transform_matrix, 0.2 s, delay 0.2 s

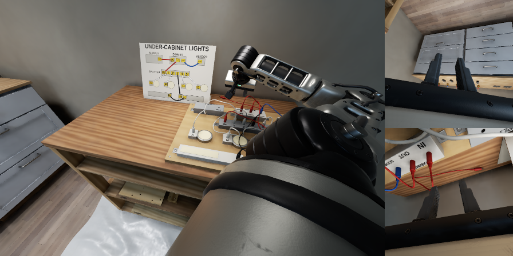R 258 -626 139, 14 -62 -77, 98 21 0, 37. L 531 399 257, 58 -5 -82, 8 100 0, 26. Base. Head -52 41. Camera 92 -66 400, 46 -60 -66, -79 -61 0
right matrix: -0.162 0.977 0.137 0.258 0.753 0.212 -0.622 -0.626 -0.637 0.002 -0.771 0.139; gripper: 0.037
left matrix: -0.812 0.085 0.577 0.531 0.071 0.996 -0.046 0.399 -0.579 0.004 -0.816 0.257; gripper: 0.026
base: 0.000 0.000 0.000
head: -0.911 0.718

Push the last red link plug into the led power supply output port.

right matrix: 0.162 0.983 -0.091 0.302 0.839 -0.186 -0.511 -0.677 -0.519 0.007 -0.855 0.132
left matrix: -0.813 0.085 0.577 0.531 0.071 0.996 -0.046 0.399 -0.579 0.003 -0.816 0.257
